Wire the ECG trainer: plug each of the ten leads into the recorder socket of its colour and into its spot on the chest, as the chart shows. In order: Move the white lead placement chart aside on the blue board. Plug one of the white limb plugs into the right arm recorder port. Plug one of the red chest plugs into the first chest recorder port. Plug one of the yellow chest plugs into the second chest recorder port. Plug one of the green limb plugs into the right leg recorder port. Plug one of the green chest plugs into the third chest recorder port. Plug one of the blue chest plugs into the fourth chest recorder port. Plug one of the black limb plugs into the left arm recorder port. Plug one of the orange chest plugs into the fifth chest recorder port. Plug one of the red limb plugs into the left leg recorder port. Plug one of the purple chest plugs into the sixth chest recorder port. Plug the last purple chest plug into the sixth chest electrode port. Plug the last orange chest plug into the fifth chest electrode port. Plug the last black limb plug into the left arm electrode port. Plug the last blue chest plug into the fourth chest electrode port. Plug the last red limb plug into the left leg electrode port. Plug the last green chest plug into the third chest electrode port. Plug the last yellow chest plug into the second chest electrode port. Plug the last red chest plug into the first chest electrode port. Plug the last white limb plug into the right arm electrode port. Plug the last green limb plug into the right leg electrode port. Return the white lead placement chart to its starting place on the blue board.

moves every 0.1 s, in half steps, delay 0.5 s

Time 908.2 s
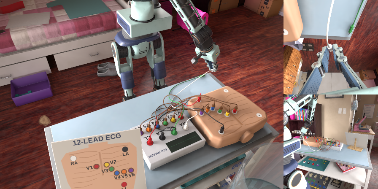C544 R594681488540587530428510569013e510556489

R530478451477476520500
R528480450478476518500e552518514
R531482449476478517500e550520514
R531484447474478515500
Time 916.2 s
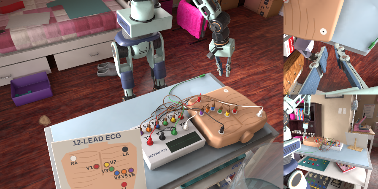C544 R600674471534594507421524557021e518549496

R451528554528518484500
R451528554528518484500e386582481
R453532554531520482500e387596487
R464552554528518484500e403610488
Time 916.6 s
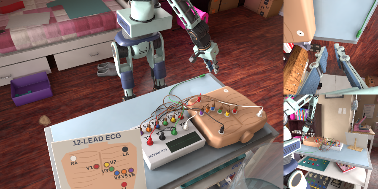C544 R590678483548585521434519573021e499555489

R476572549523514488500e432620489
R494574534513508493500
R503558516505502497500
R505534506
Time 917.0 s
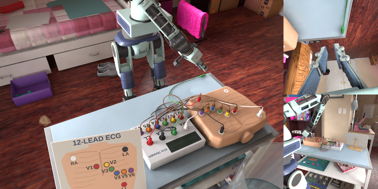C544 R579684494561573530447510584021e477569483

R502512501
hold
R500500500
R504500501
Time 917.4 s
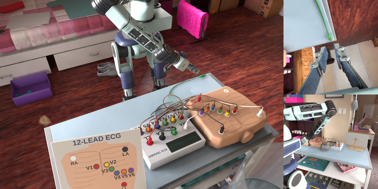C544 R574697504571561534457500590021e461593481

R518506508
R535512515
R546522519499502502500
R550528522
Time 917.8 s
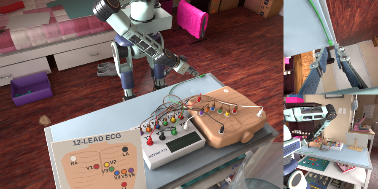C544 R575701505571561534457500590021e462597480

R535532515
R517530507
R506518502
hold
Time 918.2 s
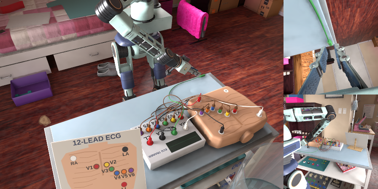C544 R579703507571561535457499590021e466599478

R501504503500500500479
hold
R501504503500500500500
hold
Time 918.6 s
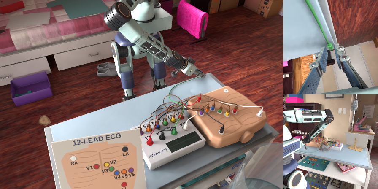C544 R586709510571562534457499590021e473606475

hold
hold
hold
hold
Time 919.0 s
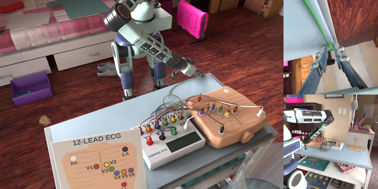C544 R586709510571562534457500590018e473606475

R499476496494498505500
R496448492487494508500
R494422494482486511500
R494412492481482515500
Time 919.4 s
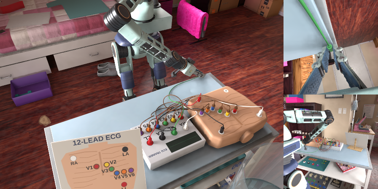C544 R586710511571562534457500590013e473606475

R498420487479480519500
R502434482481478521500
R507448479482478524500
R509456478482478524500
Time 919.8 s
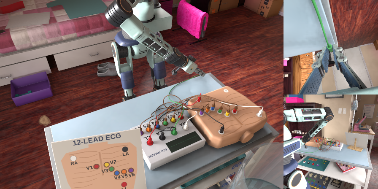C544 R586704510568565532456502590013e476597475

R512464476480476523500
R512470475482476524500e579444556
R512472475482478524500e570460551
R512474475483478522500e568466551
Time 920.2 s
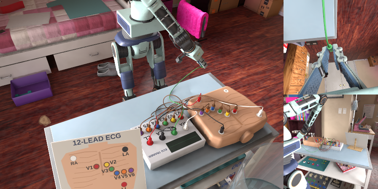C544 R585688507554578530442509581013e492564483

R512474475483478522500e564474550
R513474473482478524500e560482544
R513476473480478523500e554488540
R515476473478478522500e549492537
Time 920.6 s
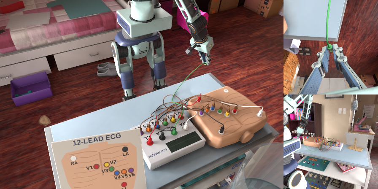C544 R587679502535590527427508568013e511547496

R515478471479476521500e548498534
R516480469477478520500e545500531
R516482469476478517500
R516484469474478517500
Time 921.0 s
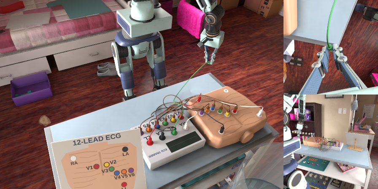C544 R590674496515597519416502555013e524541506

R518488470474478515500
R520492469473478512500
R520496469470480507500
R520498469469480505500
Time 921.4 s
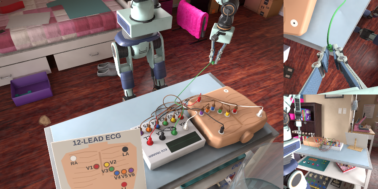C544 R593669490498600504408496540013e534540514

R523502467468480502500
R523506467468480500500
R524512465469480499500
R522520465469480499500
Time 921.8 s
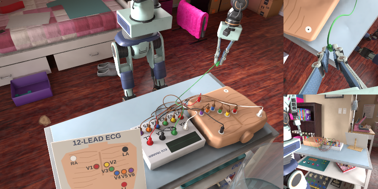C544 R597666483487598484403492525013e543541519

R521542460471482497500
R520560458475484498500
R511564464484490499500
R503554476
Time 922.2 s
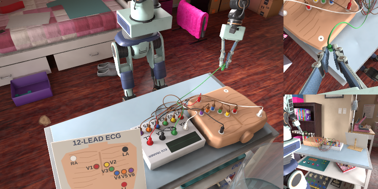C544 R602667476489591460401494512013e549542526

R499530489
hold
hold
R498500499
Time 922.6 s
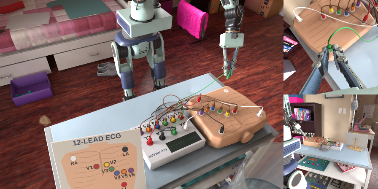C544 R606675467497581441400496500013e560548532

hold
hold
hold
R498508499501500498500
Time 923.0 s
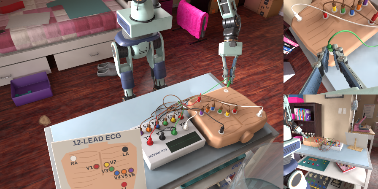C544 R607682464498579438400496498013e565554532

R498516499
R498518499503500499500
R500514500
R500510500
R500510500
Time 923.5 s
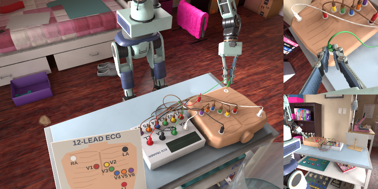C544 R607682464498579438400496498013e565554532

R500510500
R500510500
hold
R500506500
